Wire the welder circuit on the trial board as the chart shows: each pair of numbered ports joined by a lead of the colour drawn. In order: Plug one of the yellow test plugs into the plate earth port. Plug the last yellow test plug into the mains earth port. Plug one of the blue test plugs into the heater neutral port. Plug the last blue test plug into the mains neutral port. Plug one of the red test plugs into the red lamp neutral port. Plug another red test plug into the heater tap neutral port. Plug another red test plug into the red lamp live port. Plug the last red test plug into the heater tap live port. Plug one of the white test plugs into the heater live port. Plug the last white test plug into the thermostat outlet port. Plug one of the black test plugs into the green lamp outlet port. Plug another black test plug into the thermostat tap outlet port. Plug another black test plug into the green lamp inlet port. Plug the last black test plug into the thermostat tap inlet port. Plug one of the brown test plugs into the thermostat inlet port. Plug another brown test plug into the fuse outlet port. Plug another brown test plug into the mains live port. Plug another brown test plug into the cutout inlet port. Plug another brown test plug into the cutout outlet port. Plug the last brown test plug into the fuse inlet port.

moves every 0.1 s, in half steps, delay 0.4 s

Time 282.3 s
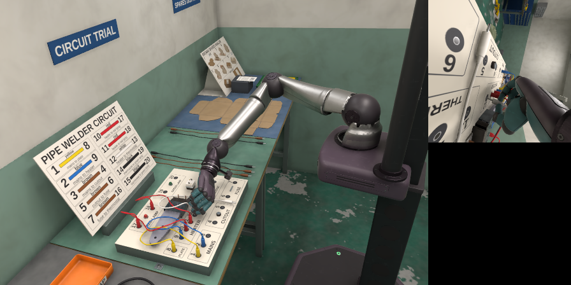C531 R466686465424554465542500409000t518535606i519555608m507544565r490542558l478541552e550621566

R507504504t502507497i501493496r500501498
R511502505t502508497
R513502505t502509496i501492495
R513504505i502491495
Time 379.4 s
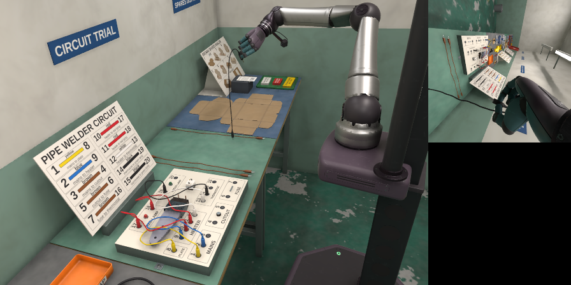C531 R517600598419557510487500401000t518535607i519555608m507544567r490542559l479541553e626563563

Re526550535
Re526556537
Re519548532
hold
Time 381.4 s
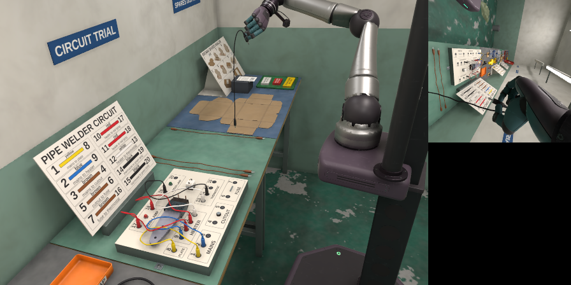C531 R523579585419557491511500401000t518535606i519555608m507544567r490542559l478541554e628569567

R511498383500468500500i501497499m500500501
R505498380500472500500t500503499
R498498374500476500500
R491498370500480500500
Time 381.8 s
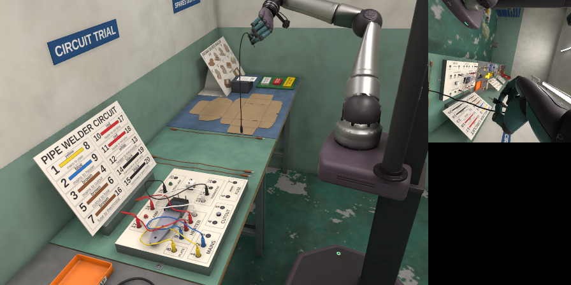C531 R527579569422557475531500405000t519535606i519556608m507544566r490542559l479541553e631569566

R486500367500484500500e495474478
R478498365500488500500e492470475
R472500363500492500500t500504498i500496498m500500499r500500499e486468474
R468498362i500495497m500500498r500500498l500500499e482468475
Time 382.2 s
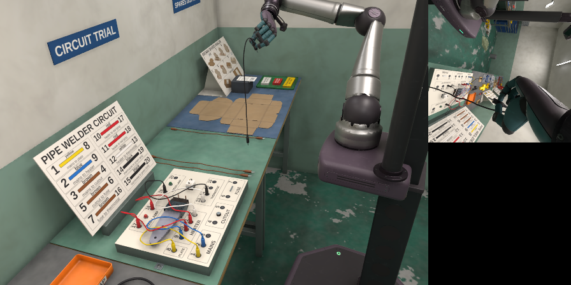C531 R527579548426557464544500410000t519535606i519556608m507544567r490542559l479541554e632566564

R466498362t500505497m500500497l500501498e476468473
R465498368t500506497i501494497r500501498e471468474
R467498376e469470476
R470500389m500501499r499501498l500500499e468472478
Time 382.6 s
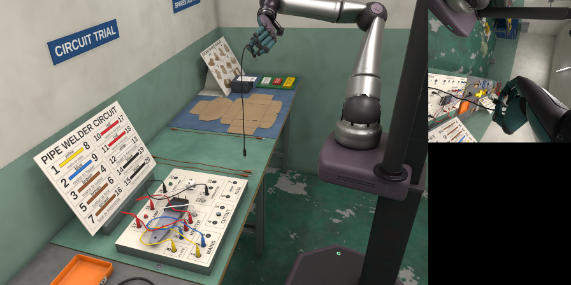C531 R523579526429557460549500413000t518535606i519555608m507544566r490542559l479541553e630561559

R473500401t501506497e468476478
R477498412e470478480
R480498423e472482481
R483498436t500505498i501495497e475484484
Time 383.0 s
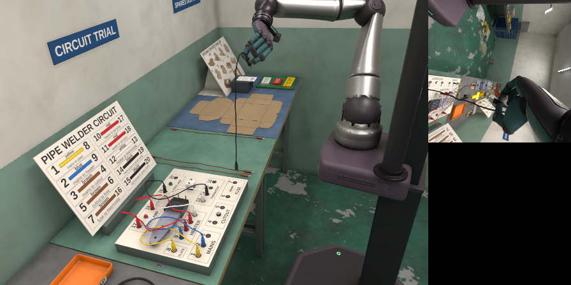C531 R517579505429558460549500413000t518535606i519555608m507545564r490543557l478542552e625556555

R486498447t500503499i501497498e479488486
R489498460t500502499m500499501r500499501l501500501e482490489
R493498469m500499502r500499502l501499502e488492491
R499498481m500499503r500499503e493496494
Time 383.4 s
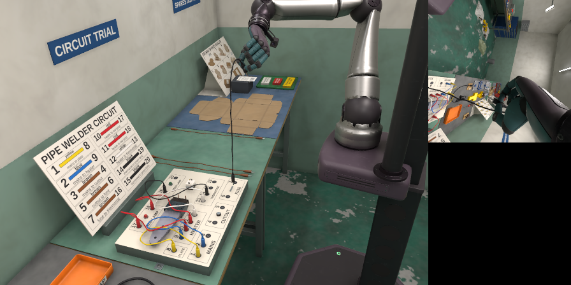C531 R513579491429558460549500413000t519535606i519555608m507545563r489543556l478542551e620552551

Rl500499502e497498497
hold
R502500500
hold
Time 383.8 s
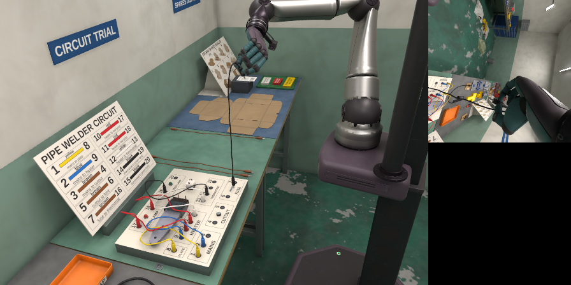C531 R511579486429557460549500413000t518535606i519555608m507544565r490542558l479541553e617551550

hold
hold
hold
R504500501
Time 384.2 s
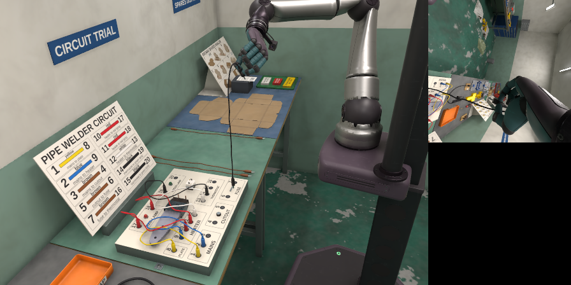C531 R511579485429557460549500413000t518535606i519555608m507544566r490542559l478540554e617551550

hold
hold
hold
R502536499
R500572498e491512518
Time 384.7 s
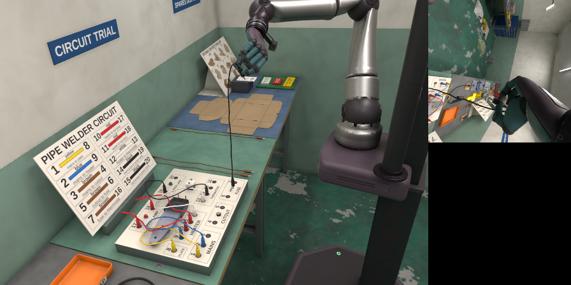C531 R511579485429557460549500413000t518535606i519555608m507544566r490542559l478540554e618551550

R485596502e475516525
R465592510t500503499e454516526
R435578519500502500500t500504498e430516524
R413566526500508500500i500496498m500500499r500500499l501501499e416516522
R402556529500520502500t501505498i501495498m500500498r500501498l501501498e427512513
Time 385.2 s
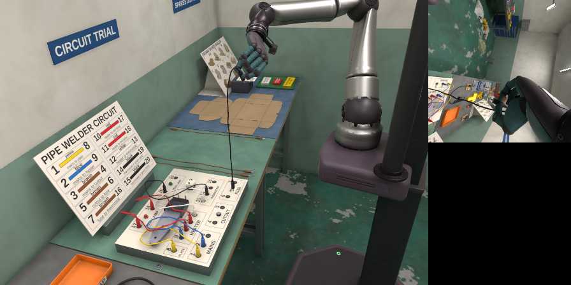C531 R511586485429557460549500413000t518535606i519555608m507544566r490542559l478540554e616552552

R404550530500534502500t501506497i501495497
R415544528499544504500i501494497m500501498r500501498l500501498
R426540525499548504500
R432542524499550504500t501507497
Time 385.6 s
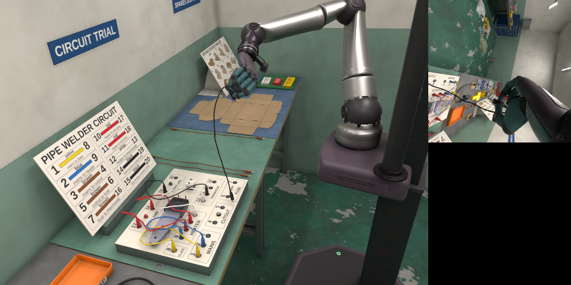C531 R500599488428557461548500412000t518535606i519555608m507544566r490542559l478541553e604555556

R432544526501550504500m500500499
R431554528501550502500
R429562528501550502500
R429574530500550502500
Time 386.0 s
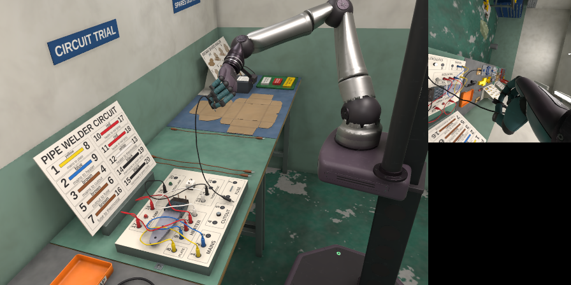C531 R485607494420556478526499403000t519535606i519555608m507545563r490543556l478542551e598555556

R428586532500550502500
R429598536500546502500
R431606538498542501500
R436610544493534502500
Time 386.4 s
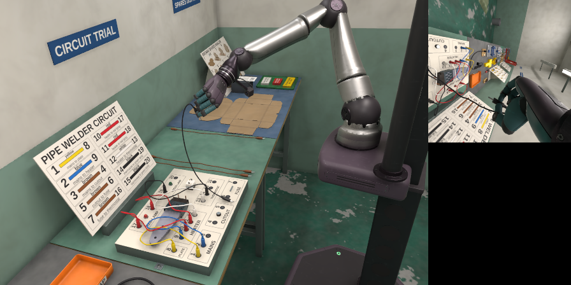C531 R472617499417555501498500400000t519535606i519555608m507545563r490543556l478542551e590556555

R438614549487522503500
R445614554480506505500
R450614560473492508500
R455612563468482511500t500505498
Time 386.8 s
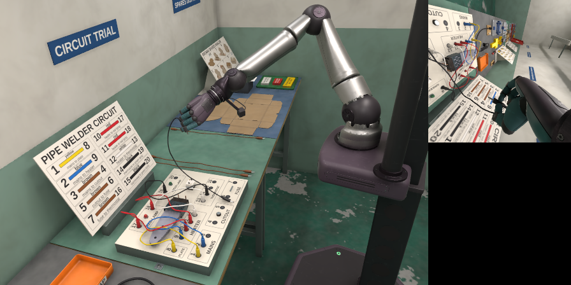C531 R460633506419555522473499404000t519535606i519555608m507545563r490543556l478542551e576566559

R461610565467474510500t500503499i501496498
R467608558471468509500i501497498m500500501r500500501l500499501
R476602548476464506500m500499503r500499502l501499502
R486584532484466504500
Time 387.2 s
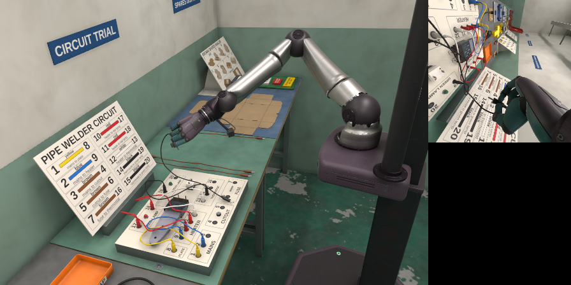C531 R450652514419555518471487405000t519535606i519555608m507545563r490543556l478542551e570597575

R496560517493470502500
R500532506498480501500m500500501r500500501l500500501
Rm500500501
hold
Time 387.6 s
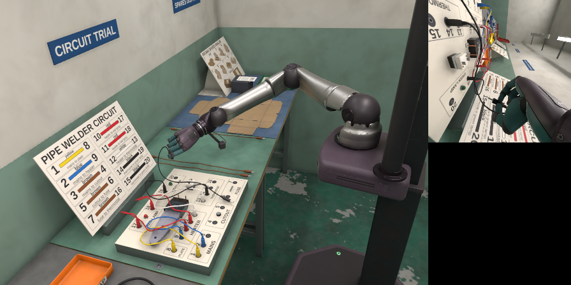C531 R445670522415552494489471405000t519535606i519555608m507544565r490542558l478541552e570626579

hold
hold
R499504496513500499500i500496498
R498512493525500500500t500504498
